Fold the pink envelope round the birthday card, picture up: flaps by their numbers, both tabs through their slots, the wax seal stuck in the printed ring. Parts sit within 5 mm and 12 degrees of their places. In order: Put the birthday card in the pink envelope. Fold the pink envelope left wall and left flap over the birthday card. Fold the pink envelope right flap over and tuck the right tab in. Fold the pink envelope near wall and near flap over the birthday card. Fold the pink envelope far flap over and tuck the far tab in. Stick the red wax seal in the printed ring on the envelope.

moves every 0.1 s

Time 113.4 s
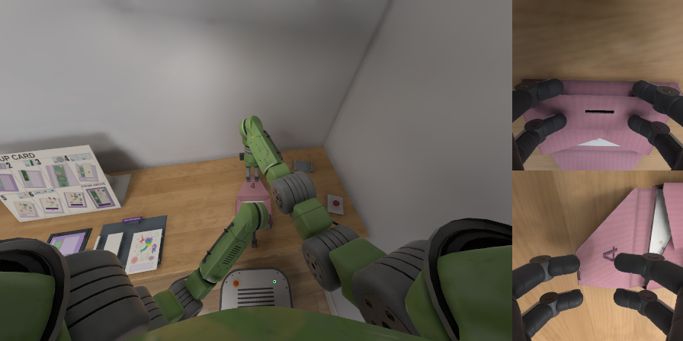C555 R495671361501597477502477403028t518478631i518522631m482522631r482478631e524605304 L497683309500597524400500498061t519538639i518462639m482462639r482538638e447647240 E498555

R500501506502486504500
R500502512503472507500 Lr500501502
R500502515503466507500e498497509
R500502515504465506500e498498508
R499502515504465506500
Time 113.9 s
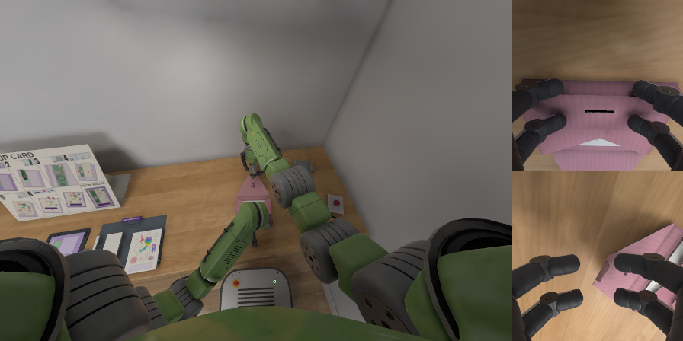C555 R495672368501598483554485417028t518478631i518522631m482522631r482478631e523602307 L497682309500597524400500498061t519538639i518462639m482462639r482538638e448647240 E498555

R499501515504466506500e498496508
R500502513503466506500e499501507 Le500501500
R500503512503465506500
R500506509504465505500
R501510503504466504500
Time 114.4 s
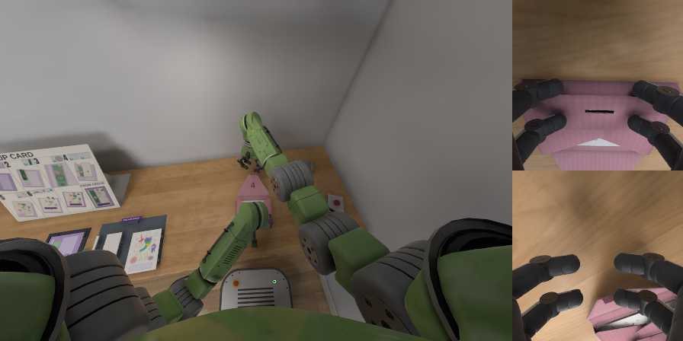C555 R495674374500599489594496466028t518478631i518522631m482522631r482478631e522601310 L497682309500597524400500498061t519538639i518462639m482462639r482538638e448647240 E498555

R501512499504466504500
R500512497504467503500
R500510493503479502500
R500506489
R501500486 Lm500501500
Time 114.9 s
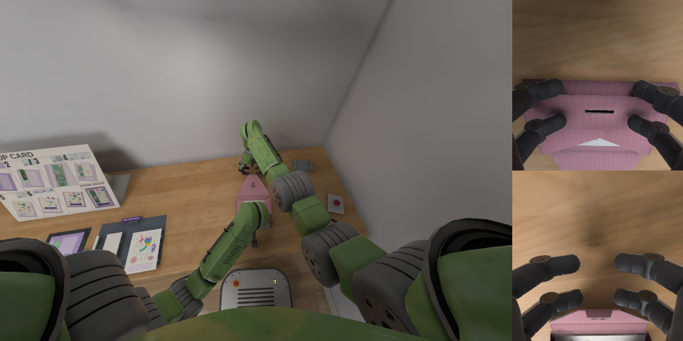C555 R495679371500600493600500503028t518478631i518522631m482522631r482478631e524605305 L497682309500597524400500498061t519538639i518462639m482462639r482538638e448647240 E498555

R501495485499501500500
R501492482496500500500
R501492480492500499500
R501496475488500499500
R501500470487500500500e500499499
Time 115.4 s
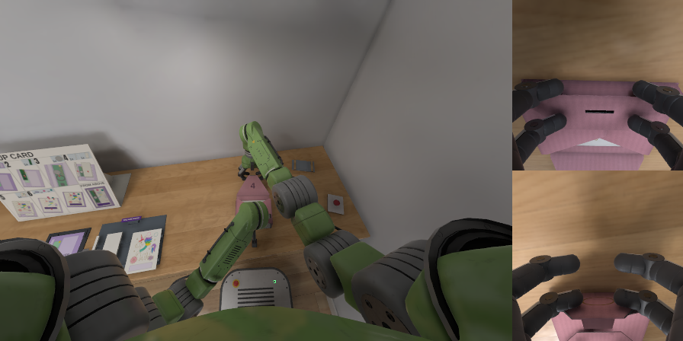C555 R495676360501598481600500503028t518478631i518522631m482522631r482478631e524605301 L497682309500597524400500498061t519538639i518462639m482462638r482538638e448647240 E498555

R501507467490500500500e503509489
R501512468e504515482
R501509479498500500500e503511486
hold
R500501498 Lr500501503
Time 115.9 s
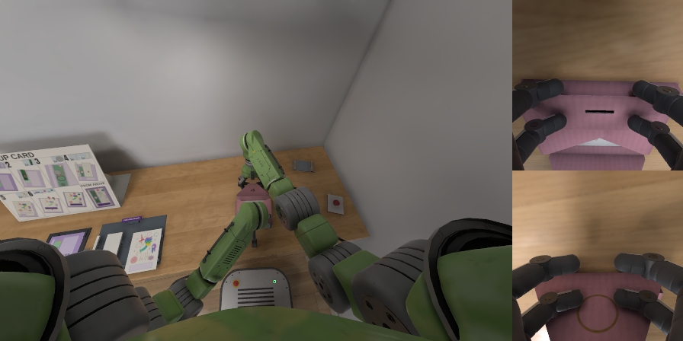C555 R495680349500597475600500503028t518478631i518522631m482522631r482478631e526611295 L497682309500597524400500498061t519538639i518462639m482462638r482538638e448647241 E498555

hold
hold
R500512499508500500500
R500522498517500500500 Lm500500501r500502502
R501521497519500500500
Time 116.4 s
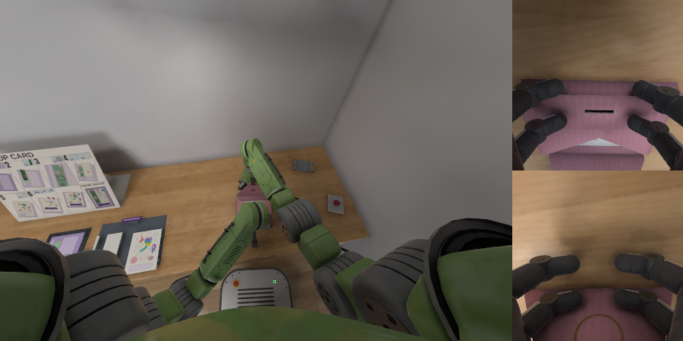C555 R495686349501599489600500503028t518478631i518522631m482522631r482478630e528616289 L497682309499597524400500498061t519538639i518462639m482462639r482538639e448647240 E498555

R501512498516500501500
R500506497509500501500r500499500
R500502496503500500500m500499500
R500501495498500500500
R500500495495500500500
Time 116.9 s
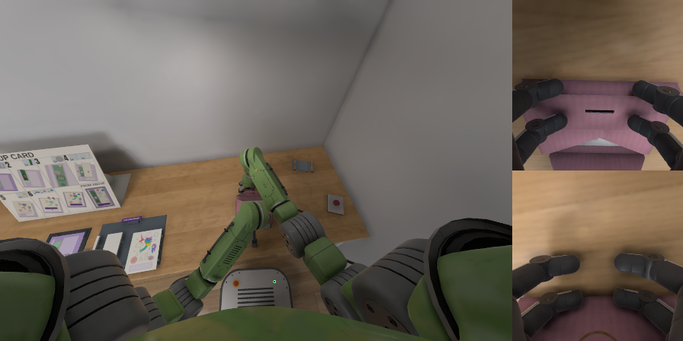C555 R495688349500600497600500503028t518478630i518522631m482522631r482478630e530622281 L497682309500597524400500498061t519538639i518462639m482463639r482538639e448647240 E498555

R500499495492500500500 Lm500499500
R500499494491500499500
R500499494490500499500
R500499493491500500500
R500500493494500500500r500499501
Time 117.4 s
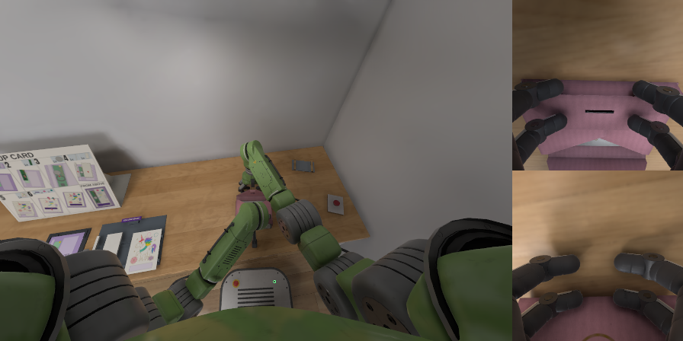C555 R495686347500598482600500502028t518478630i518522631m482522631r482478630e528617288 L497682309500597524400500498061t519538639i518462639m482462638r482538639e448647240 E498555

Lm500499501
Rr500499502 Li500501499
hold
Lm500498500
Rm500501500
Li500499500
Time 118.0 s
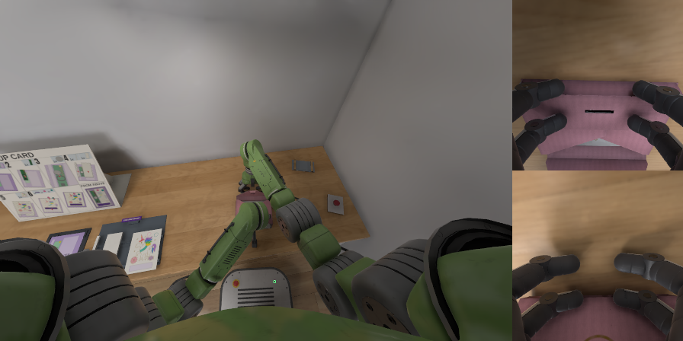C555 R495686347500598481600500502028t518478630i518522631m482522630r482478630e528616289 L497682309500597524400500498060t519538639i518463638m482462638r482538639e448647240 E498555

R500501495497500500500r500499503 Li500499501m500498501r500502502
R501500493494500500500
R501500492493500499500r500498503
R501501493493500499500m500499500
R501501495r500497503
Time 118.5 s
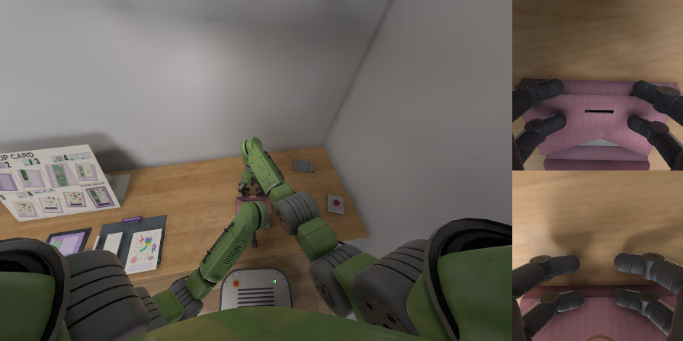C555 R495685345500596471600500502028t518478630i518522631m482523631r482479630e526614293 L497682309500597524400500498061t519538639i518462639m482462639r482538639e448647240 E498555

hold
Rr500496503
R501502498
hold
R501501497498500500500r500496503
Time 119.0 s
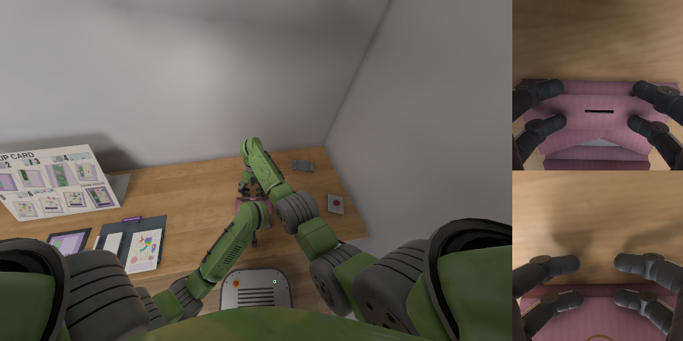C555 R495685344500596470600500503028t518478630i518522631m482522631r482479630e526613293 L497682309500597524400500498061t519538639i518462639m482462639r482538639e448647240 E498555

R501498493492500499500
R501496489488500499500m500499499r500496503 Lr500503502
R500496485489500499500r500496502
R500496482494500500500m500501500r500498500 L499504499501500500500
R500498479503500500500m500501501 L499504499507500500500
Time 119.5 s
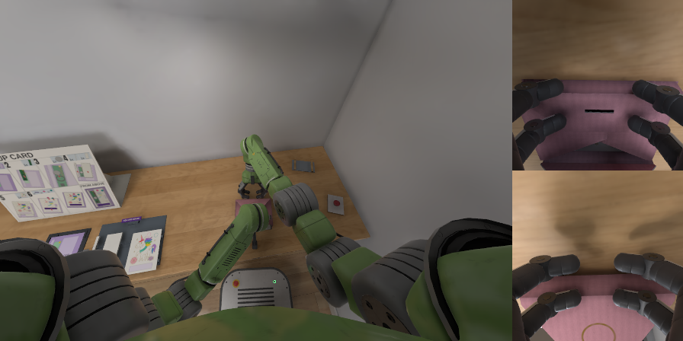C555 R496682339501591458600500502028t518478630i518522631m482521630r482476630e525609297 L497682307500597525400500497061t519538638i518461639m482462638r482538638e447646239 E498555

R501499480510499500500 L499504500512500501500t499500500i500501499
R501502480510499500500r500499502 L499503502513501500500
R501506483507499501500r500500503 L499503505511501500500
R500509485 L499503509507501500500
Rm500502503r500501503 Lt499501502m500499501r500504502
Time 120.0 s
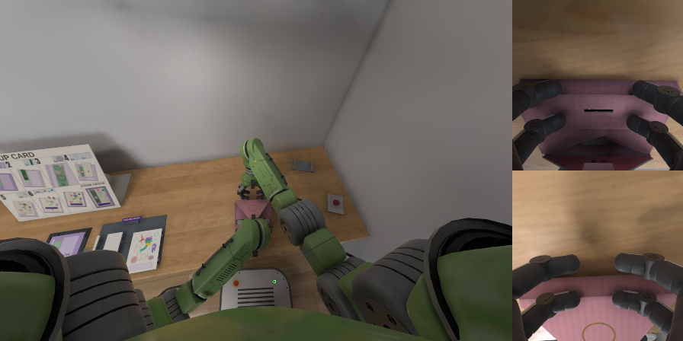C555 R496680339500596472600500501028t518478631i518522631m482521629r482476629e528613287 L497682306499592539400500497061t519537637i518461637m482461639r482537639e440646235 E498555

Lt498501502i500502501
Rm500503504r500502504 Li500503501r500505502
R500509488 Lt498501503i500503502
R500509492500498500500m500503504r500502504
R501509496m500503504r500502503 Lt498501503
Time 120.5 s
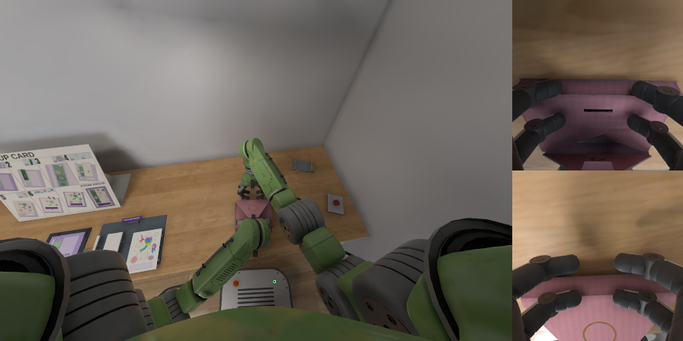C555 R495681339500596472600500501028t518478631i518522631m482522630r482477631e528613288 L497682306499592539400500496061t519537638i518461638m482461639r482538640e441646236 E498555

R501509500 Li500504501
R500509502499498500500r500502502 Lm500501499r500504500
R500508504r500501501 L500502508t498502502r500503500
R500507505 L500502506501501499500r500501499
R500504505m500501501 L500501504497501499500t499502501i500500501r500499499
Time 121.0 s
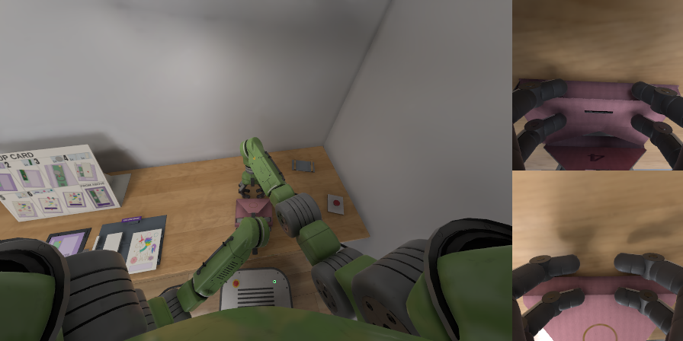C555 R495684342501595470600500502028t518478631i518522631m482523633r482480633e527613291 L496682308499592539400500497057t517538640i518465639m482462639r482542639e441647235 E498555

R500502504r500499500 L500501502492501500500i500499501
R500501503m500500499r500498499 L500502501488501500500i500498500r500498500
L500503501488501499500t500501499i500498499r500497500
Rr500498499 L500503500492501499500t501500499
R500500500m500499499 Lt501499499r500496501
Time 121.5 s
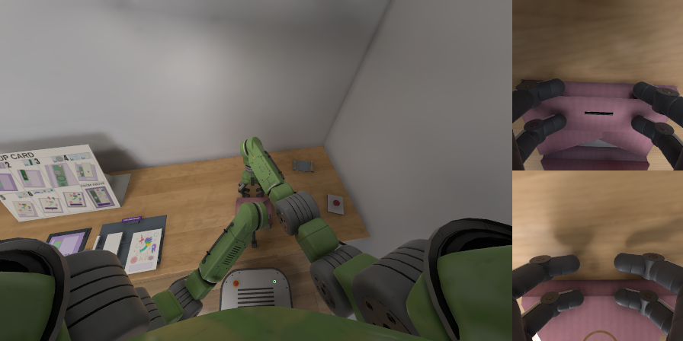C555 R495684344501596470600500502028t518478631i518522631m482523632r482479631e526613293 L496682309500597524400500498061t517539640i518463639m482462638r482542638e447647240 E498555

L500504499499500500500t501499499r500495501
Rm500499499r500498500 Lt501499499m500500501r500494501
Lr500494502
R501499500 Lr500493502
R502498503500501500500
R502496506500502500500 Lm500501501r500492501
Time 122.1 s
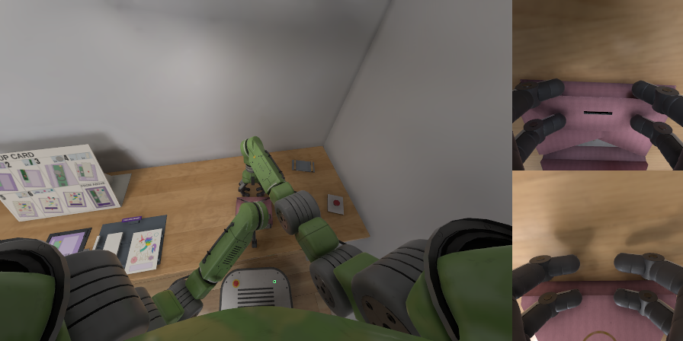C555 R496684345500596471600500501028t518478631i518522631m482522631r482477631e527613293 L496682309499597524400500498060t518538638i518462639m482461638r482541638e448647240 E498555

R501492506r500500499 Lr500492501
R501489504
R500486499r500501500 Lr500492501
R500486493 Lr500491501
R501491486497500500500
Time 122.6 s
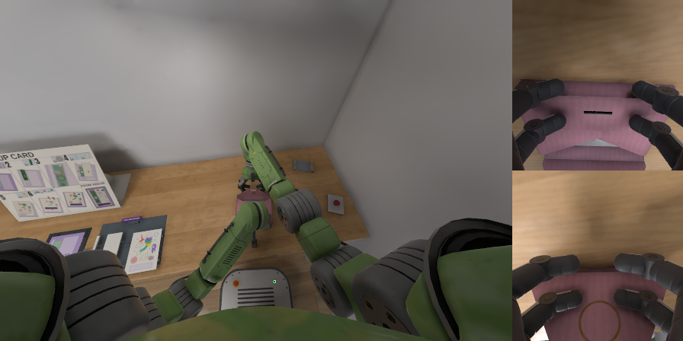C555 R496678344500596470600500501028t518478631i518522631m482522631r482478631e527610293 L496682309499597524400500498060t518538638i518462639m482461639r482539639e448647240 E498555

R501497482493500500500
R501503482490500500500 Lm500502501
R501506485490500500500 Lr500492500
R501505492494500500500
hold
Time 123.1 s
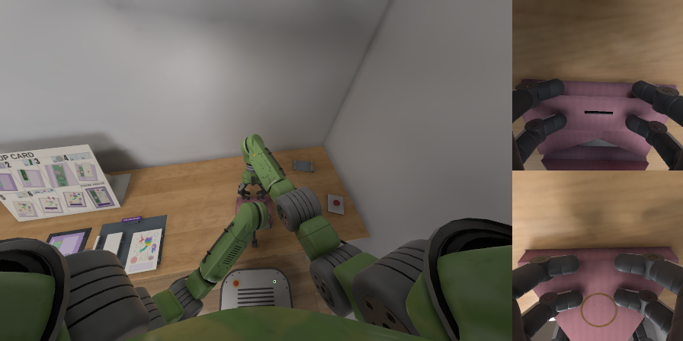C555 R496679337500591458600500501028t518478631i518522631m482522631r482478631e527609294 L497682309500597524400500498060t518538638i518462639m482462639r482536638e448647240 E498555

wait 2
Lr500496501
Lr500497501
R500500499
Lm500501500r500498501
R501500499 Lr500499501
hold
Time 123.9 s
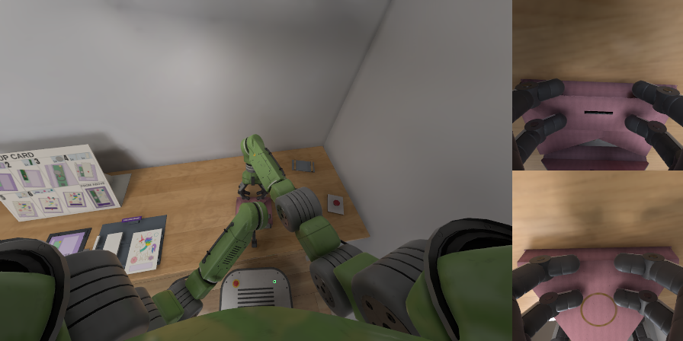C555 R496679337500591458600500501028t518478631i518522631m482522631r482478631e527609294 L496682309500597524400500498060t518538638i518462639m482462639r482535638e448647240 E498555

Lr500500501
R500501499499500500500
R500505498497500500500 Lr500501501
R500507497499500500500 L500504499501500500500
R501507496506500500500 L499503498507501500500r500502501
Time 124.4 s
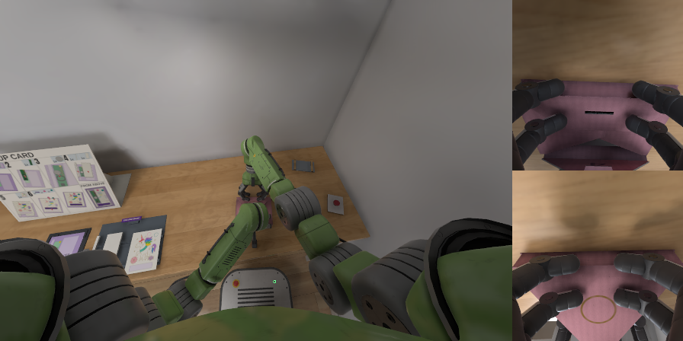C555 R496681336500590457600500501028t518478631i518522631m482522630r482478631e526609295 L497682309500596526400500498060t518538638i518462639m482463638r482536638e447647240 E498555

R500505495511500500500 L499502497512502500500m500500501
R500503494511500500500 L499501497512502500500
R500501495509500500500 L499500498509501500500r500503501
R500500497 L500500499505500500500
hold
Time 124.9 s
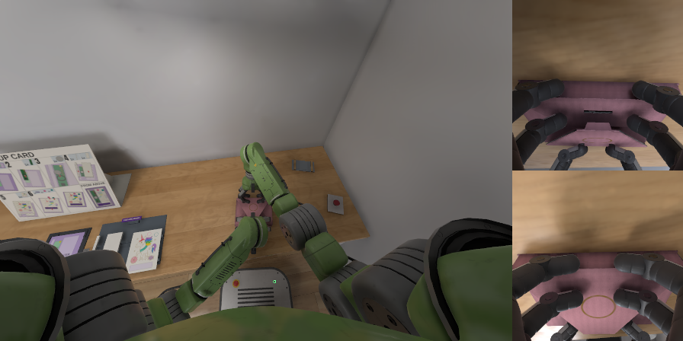C555 R496683335500596471600500501028t518478631i518522631m482522630r482478630e529615285 L496682309500591541400500500060t519538638i518462639m482462639r482537639e441646235 E498555

L500500500
Lr500502500
hold
Li500499500r500502500
hold
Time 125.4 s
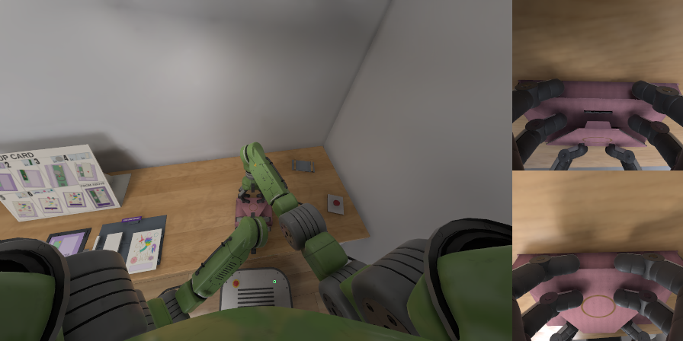C555 R496683335500596471600500501028t518478631i518522631m482522630r482478630e529615284 L496682309500591541400500500060t519538638i518462639m482462639r482539639e440646234 E498555

R500500499502500500500 Lm500499499
R500500500503500500500m500500501
R500501500504500500500r500499501
R501501499505500500500
hold
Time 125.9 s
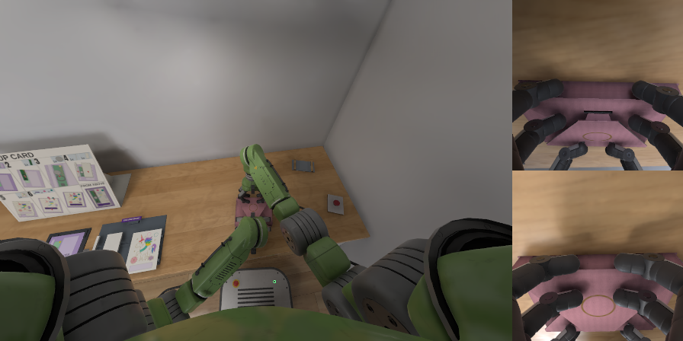C555 R496683335500597477600500500028t518478631i518522631m482522631r482478631e530616282 L496682309500591541400500500060t519538638i518462638m482462638r482539639e440646234 E498555

hold
Lr500501500
Lr500500499
R500501499501500500500 Lr500499500
R500501499503500500500
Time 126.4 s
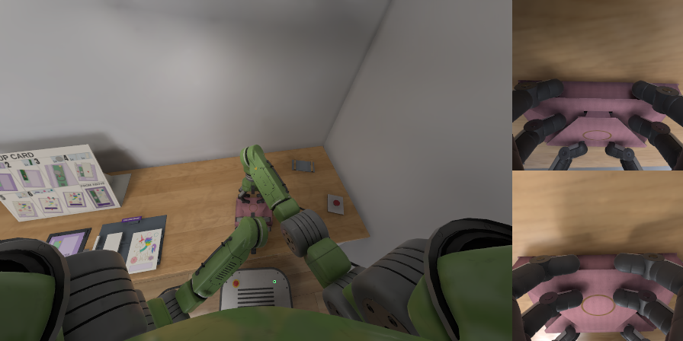C555 R496683335500597478600500500028t518478631i518522631m482522631r482478631e530617281 L496682309500591541400500500060t519538638i518462638m482462638r482539638e440646234 E498555

R500501499503499500500 L500500499502500500500
R500500499503500500500r500499500 L500500499503500500500
R500500499502500500500m500501500 L501499499503500499500
hold
hold
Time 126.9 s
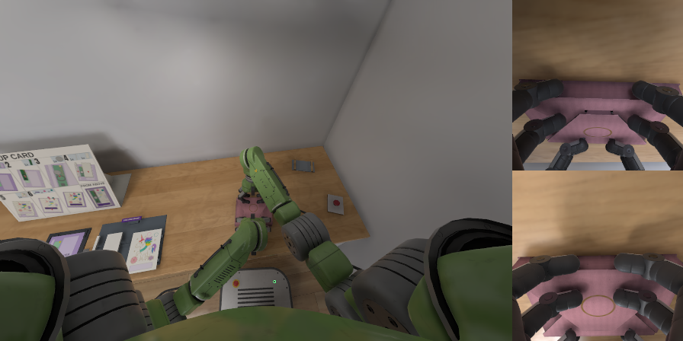C555 R496683335500598481600500501028t518478631i518522631m482522630r482477630e531618279 L496682309501590544400501500060t519538638i518462638m482462638r482538639e439646233 E498555

Rr500499500
Rr500499500
Rr500500501
Rr500501500 L499500499
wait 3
R501500499503500500500
R501501499505500500500
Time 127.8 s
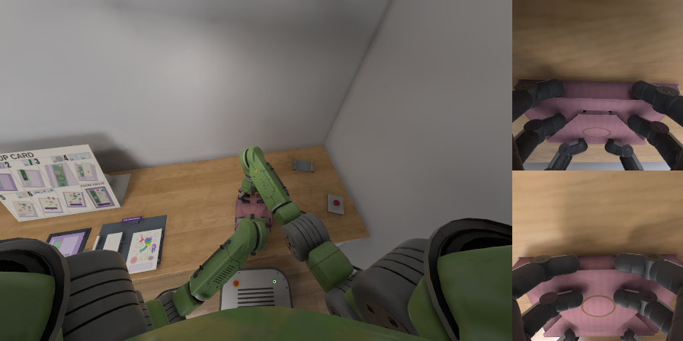C555 R496683335500598483600500501028t518478631i518522631m482522630r482478630e531618278 L496682309501590544400501500060t519538638i518462638m482462638r482538639e439646233 E498555

R500501499506500500500
R500502498505500500500r500500501
R501502499503500500500r500499501 L500500500
R501502499m500500501
hold
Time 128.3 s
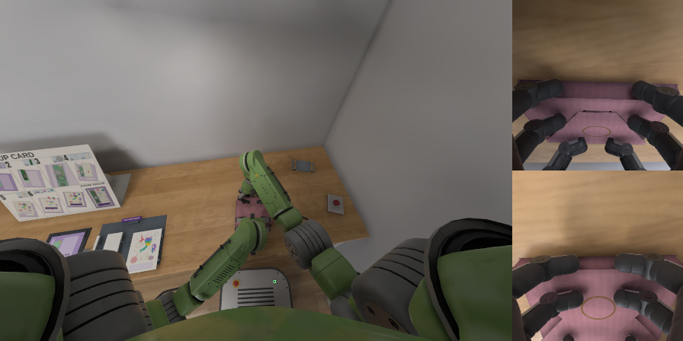C555 R496683336500599489600500501028t518478631i518522631m482522630r482479630e532620275 L496682309501590544400501500060t519538638i518462638m482462638r482538639e439646233 E498555

hold
R501501501489500500500 L500499497506500501500
R500499503479500500500 L500499495511500501500
R500498503484500500500r500499501 L500499496509500500500
hold
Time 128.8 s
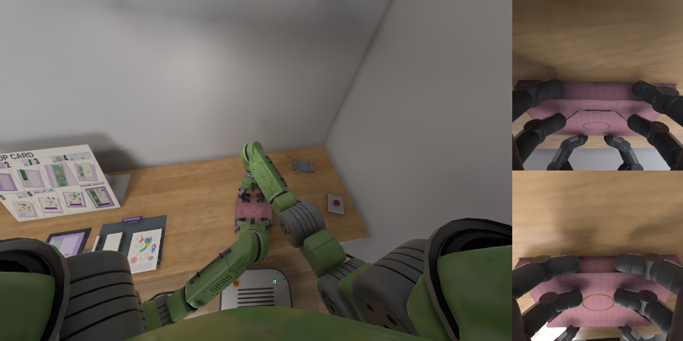C555 R496683336501595469600500501028t518478631i518522631m482522631r482478631e529614285 L496682307500584554400500500060t519538638i518462638m482462638r482538639e434646231 E498555

hold
Rr500500499
hold
R500499500
R501493501t500496500i500504500m500504500r500496500 L500494500
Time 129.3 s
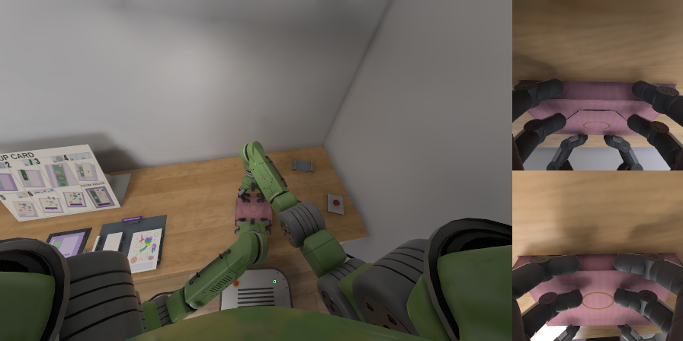C555 R496682336500595470600500501028t518478631i518522631m482522631r482478630e529614286 L496682308500584554400500500060t519538638i518462638m482462638r482538639e434646232 E498555

R503480502500501500500 L499482499499500500500
R512476501501502500500 L493476501497500500500
R527481498502504499500 L484480507494500500500
R541489495503506498500 L474486514490500500500
R550495494505508497500 L465491520486500500500
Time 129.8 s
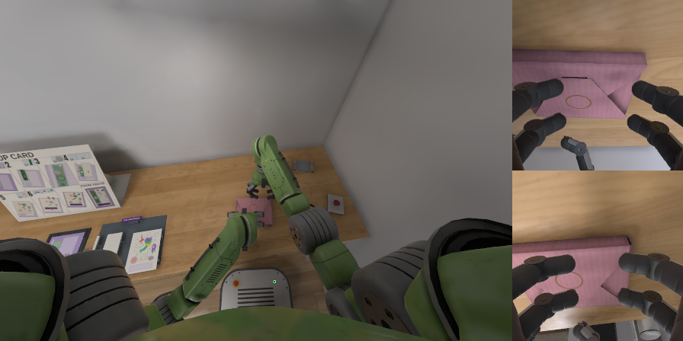C555 R509673336499597474600499494036t518474631i518526631m482526631r482474631e534611281 L487672312501590544400501500060t519538638i518462638m482461638r482538639e438645231 E498555

R554499494505509497500 L460495524484500501500
R555500494505508497500 L458496526484500501500
R555500494505508497500 L458497526484499501500
R555500493505509498500e516510478 L457498525483499501500e510498523
R555500493505509498500 L457498524483500501500
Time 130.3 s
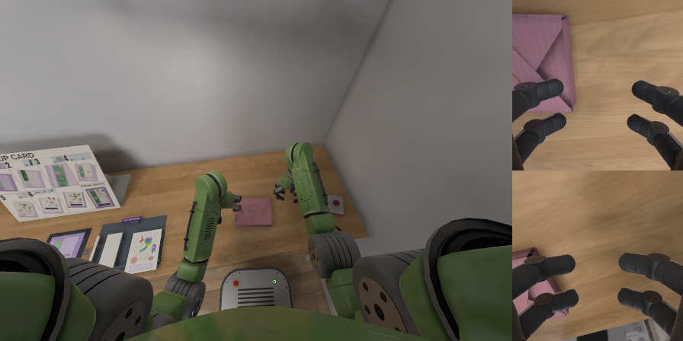C555 R538674333499599484597497477036t518474631i518526631m482526631r482474631e545615267 L464672324501599515400501500060t519538638i518462638m482461638r482538639e450644245 E498555

R555500493505509498500 L457498525483500501500
R555500493505508498500 L467498519487500501500
R555500493505508498500e508511489 L483498508494500501500
R555501493505509498500
R555501492505509498500 Le500491498
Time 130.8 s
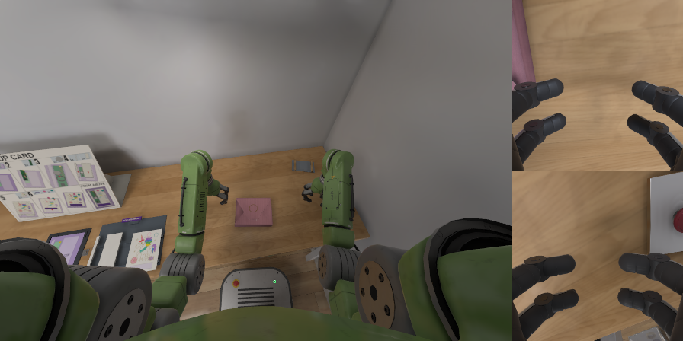C555 R568674330499600494592499461036t518474631i518526631m482526631r482474631e550619259 L453671330501600499400501500060t519538638i518462638m482461638r482538639e450636259 E498555

R556500493505509498500
R555501494505509499500
R543501495504507499500 L500500500
R521500498
R505500499
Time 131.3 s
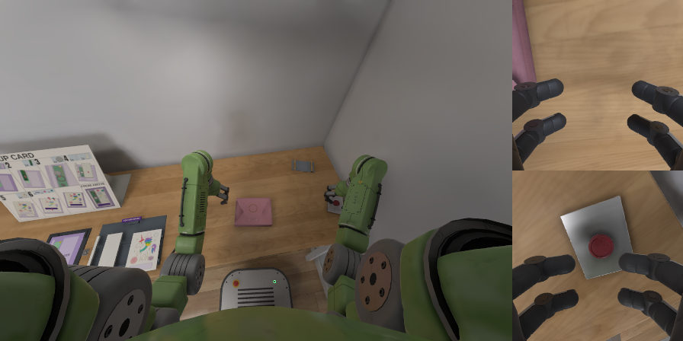C555 R588674328499600500587501451036t518474631i518526631m482526631r482474631e554620259 L453671331500600500400500500060t519538638i518462638m482461638r482538639e449636259 E498555

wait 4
R499499499
hold
R499499499
hold
hold
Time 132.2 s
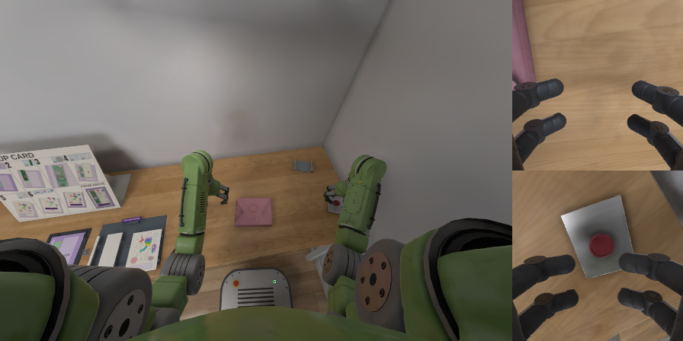C555 R588674328500600500587500451036t518474631i518526631m482526631r482474631e554620259 L453671331500600500400500500060t519538638i518462638m482461638r482538639e450636259 E498555

R501509498
R503517497
R503518498
R502514499
R500511499
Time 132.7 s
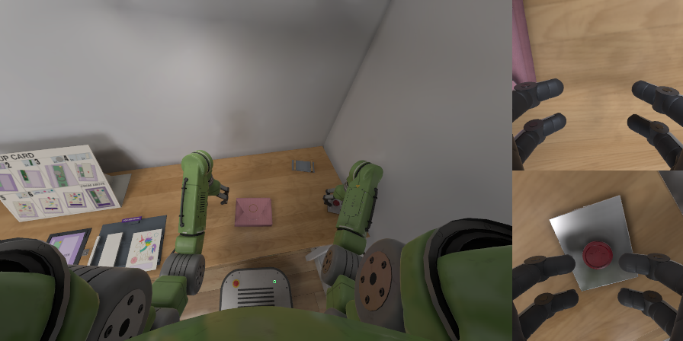C555 R589681328500600500587500451036t518474631i518526631m482526631r482474631e554623259 L453671331500600500400500500060t519538638i518462638m482461638r482538639e450636259 E498555

R500508499
R500504499
R499501499
hold
hold
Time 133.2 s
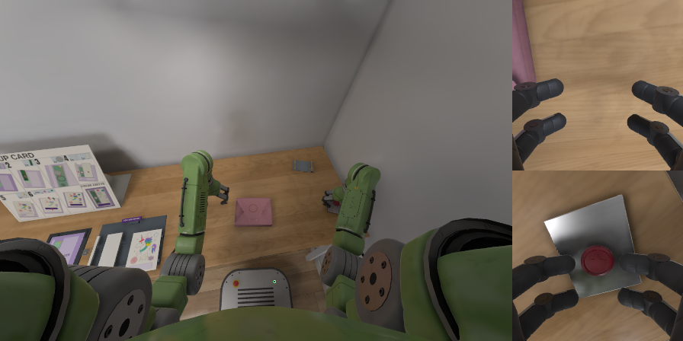C555 R589684328500600500587500451036t518474631i518526631m482526631r482474631e554624259 L453671331500600500400500500060t519538638i518462638m482461638r482538639e450636259 E498555

R500499498t500505500i500497500m500497500r500503500
Rt500507500i500495500m500494500r500505500
Ri500495500r500505500
R499499499i500495500m500494500r500505500
Rt500498500i500498500m500494500r500505500
